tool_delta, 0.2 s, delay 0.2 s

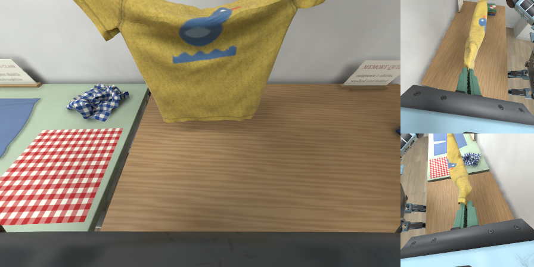R 233 10 331, -74 65 15, 7 -15 99, 4. L -230 6 326, 74 65 15, 7 15 -99, 3. Base. Head 0 52. Camera 1227, 0 79 62, 100 0 0

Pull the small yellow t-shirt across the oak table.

R500500500500500500496 L500500500500500500503 B501488500 E501500
